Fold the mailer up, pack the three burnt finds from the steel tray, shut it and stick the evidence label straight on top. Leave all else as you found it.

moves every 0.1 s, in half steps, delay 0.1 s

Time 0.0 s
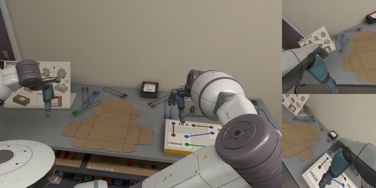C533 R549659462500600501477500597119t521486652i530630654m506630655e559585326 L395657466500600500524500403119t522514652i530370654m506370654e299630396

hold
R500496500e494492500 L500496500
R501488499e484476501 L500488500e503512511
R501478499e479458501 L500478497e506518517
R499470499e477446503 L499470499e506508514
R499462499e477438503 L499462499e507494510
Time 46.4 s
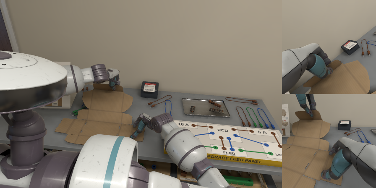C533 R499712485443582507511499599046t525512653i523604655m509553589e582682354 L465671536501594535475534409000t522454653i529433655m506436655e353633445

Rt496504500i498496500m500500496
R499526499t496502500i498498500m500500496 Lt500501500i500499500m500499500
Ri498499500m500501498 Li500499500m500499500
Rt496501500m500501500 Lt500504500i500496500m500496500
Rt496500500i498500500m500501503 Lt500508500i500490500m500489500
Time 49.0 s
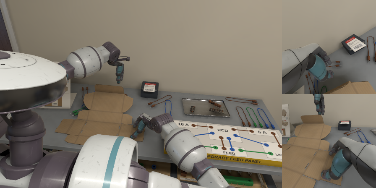C533 R499712485443582507511499599047t526512653i523603655m509554591e582682354 L471678563499600490488490401025t522465653i530419655m506419654e401625451

L501612501484500504500
R497526497 L499594490486500503500
L497572480486500503500
L494536466482500504500
L494502449476500504500
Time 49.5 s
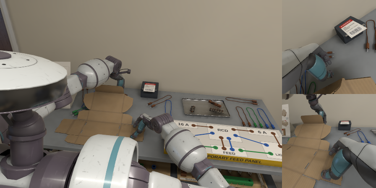C533 R499712485443582507511499599047t526512653i523603655m509554591e582682353 L471701559497597475488474404025t522465653i530419655m506419654e415631447

L491476438473500504500e449494511
L491468429472500503500
L490476425469500503500
R497526500 L490488425466500503500t499500501
L491506426465500504500
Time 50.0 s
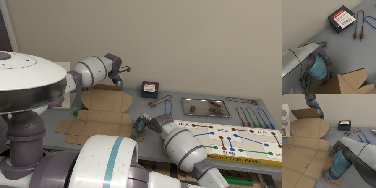C533 R499712484443582507511499599047t526512653i523604655m509554591e582682354 L469695542494589454490454412025t522465653i530419655m506419654e404631450

L493528431465502504500
L491542435467502504500
L493546439472500503500
L493538442e458536494
L493522448503500500500t500501500e418536497
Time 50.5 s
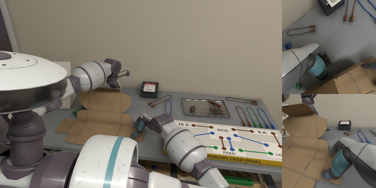C533 R499712485443582507511499599047t526512653i523603655m509554591e582682354 L466702520492571430491430429024t521463653i530419655m506419654e398639448

L491506455518500499500
L494500460528500497500t500504500
L496496467533500496500t500505500
L499498470531500494500t500506501
L497502472531500494500t500507501
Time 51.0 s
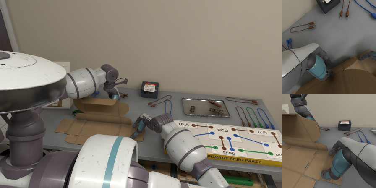C533 R499712485443582507511499599047t526511653i523603655m509554591e582682354 L465703510492583445490444417022t522461652i530419655m506419654e377645447

L497504472533500496500
L497506472533498496500t500508501
L499508473530500496500e448510484
L499508484517500497500
Lt499506502
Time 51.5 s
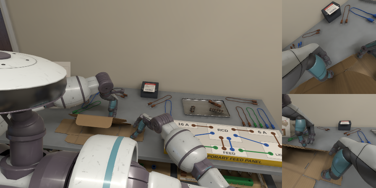C533 R499712485443582507511499599047t526512653i523603655m509554591e582682354 L464703504496596472489472405025t522464653i530419655m506419654e360650442

hold
Lt499508502
L501506507497502500500
Ri498502500m500500501 L506496531487502501500
L510486561479500504500t499508501
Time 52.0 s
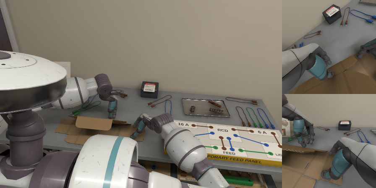C533 R499712485443582507511499599047t526512653i523603655m509554591e582682354 L464703504497596472488472405026t522465653i530419655m506419654e361649443

Rt496498500i498502500m500500501 L513480583477500503500
Rt495498500 L514486593482500501500t499502500
Rt494498500i497503499 L513494606493500501500t499500500e589462521
R499524499t494497500i497504499 L514496616506500500500t500496500e588462517
R499518499t493497501i497504500 L516482620516500499500t501495499e582460511
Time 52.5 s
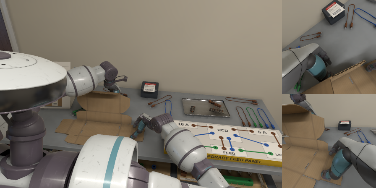C533 R499712485443582507511499599047t525512653i523604654m509554592e582682354 L467699527495591458489458410031t520470654i530419655m506419654e384640449

R501508499t492496500i496504500 L514462613523500497500t501495499e569456510
R504490499t492496500i497505500 L509432588524500499500e535450507
R504474499501498496500t492496500i497504500 L497408554524500499500
R496468499507484490500t497498500i500501500 L487388513521500499500
R489474500513468484500t503501500i502498500 L477378480517500497500
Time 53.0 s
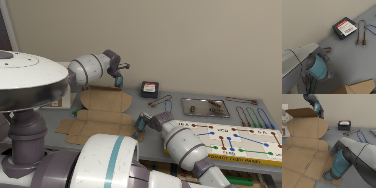C533 R500709485444582506511500599053t517508653i520608654m509554592e583681354 L469685549496596472488472405026t521465653i530419655m506419654e393630451

R484486501516458479500 L473380462514500497500e415460503
R482494501517454477500t504502500 L470394453513500499500
R483496503516454479500t502501500 L466420438517500497500
R484498501514456480500 L460448421523500497500
R482498501516456479500 L456466402525500497500
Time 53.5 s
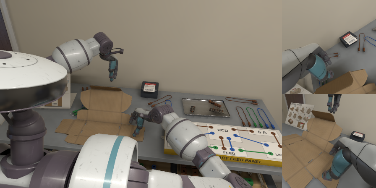C533 R497705485459591500473487595050t521510654i522606654m509554592e584674362 L462656539498599488488488401026t521465653i530419655m506419654e370622451

R480496503517456477500 L453478388525500497500e384516466
R480496500517454477500 L457496378523500497500e394518462
R483498500517452477500 L466514373520500497500e408524462
R483498500517450475500 L474530370520500497500e422532462
R480500500517450475500 L477538370520500497500e433532462
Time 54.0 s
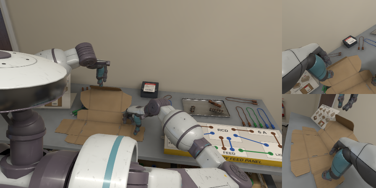C533 R492704485480598503430484569050t521510654i522606654m509554592e581670373 L450652507502599515488515402026t521465653i530419655m506419655e336629440

R482494501518450476500 L481548377514500500500e453534468
R482498499518450476500 L489566384506500500500e472542475
R482500499517452475500 L498582394e484548479
R483500500516452476500 L503592401e494552483
R486498500511464483500 L507602414493500501500e504554484
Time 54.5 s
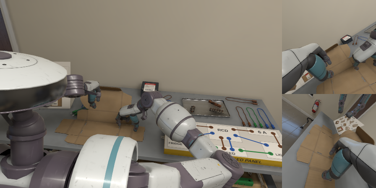C533 R488703485500599515404496528050t521510654i522606654m509554592e577665384 L447667476503597525488526404026t521465653i530419655m506419654e328640432

R493502499506484492500 L510612428484500504500e513558487
L510582453486500503500e511542492
L506542477490500501500
hold
R500500500
